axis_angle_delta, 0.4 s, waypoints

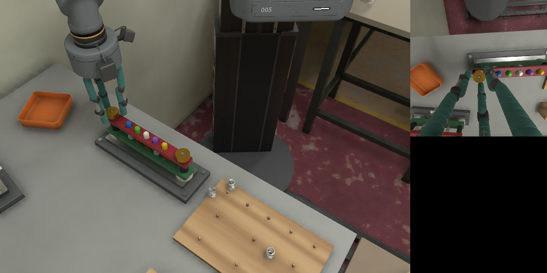R 336 -392 111, 0 1 -100, -3 100 1, 39. Base. Camera 940 -192 737, -64 2 -77, 3 100 0

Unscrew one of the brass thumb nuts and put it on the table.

position: 0.1 0.0 0.0; rotation: 0.00 0.01 -1.00 55.5
base: 0.0 0.0 0.0
